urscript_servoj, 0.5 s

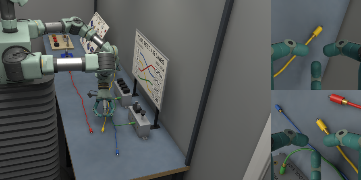R joints 95 11 -129 96 130 -112 40, 437 -201 65, -12 -64 -76, 15 75 -65, 27, tips 0 -21 132, 18 11 132, -19 11 133. L joints 88 27 -117 72 87 -94 -32, 652 346 72, 29 57 -77, 35 68 64, 26, tips 0 21 132, 18 -10 133, -18 -10 133. Torso joints 434. Base. Camera 102 -1358 974, 34 79 -52, 94 -34 9
servoj([1.6569, 0.1920, -2.2585, 1.6790, 2.2680, -1.9523, 0.6977]) # right
rq_move(207) # right
set_thumb([0.000, -0.021, 0.132]) # right
set_index([0.018, 0.011, 0.132]) # right
set_middle([-0.019, 0.011, 0.133]) # right
servoj([1.5341, 0.4737, -2.0504, 1.2595, 1.5100, -1.6429, -0.5531]) # left
rq_move(208) # left
set_thumb([0.000, 0.021, 0.132]) # left
set_index([0.018, -0.010, 0.133]) # left
set_middle([-0.018, -0.010, 0.133]) # left
set_torso([0.434])
set_base([0.000, 0.000, 0.0000])

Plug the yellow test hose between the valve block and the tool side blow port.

servoj([1.6112, 0.1872, -2.2661, 1.5656, 2.3412, -1.9236, 0.7429]) # right
rq_move(208) # right
set_index([0.018, 0.010, 0.132]) # right
servoj([1.4451, 0.4004, -2.0212, 0.9792, 1.5134, -1.5684, -0.6617]) # left
set_thumb([0.000, 0.021, 0.133]) # left
set_torso([0.431])
